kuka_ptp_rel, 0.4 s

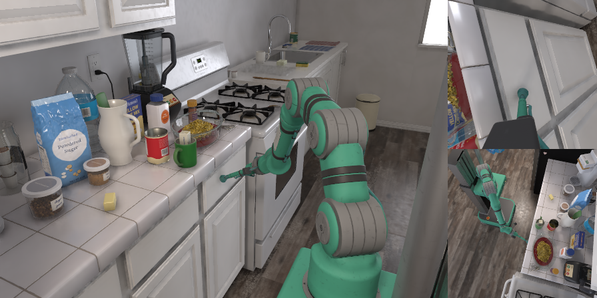R joints 55 34 38 75 99 46 -66, 631 -498 800, 83 -15 -53, -52 9 -85, 40. Torso joints 529. Camera 1 684 1553, 42 -81 -42, -89 -45 -2

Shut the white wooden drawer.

PTP_REL {A1 -0.31, A2 1.19, A3 -2.24, A4 1.30, A5 0.64, A6 -0.08, A7 -0.44}
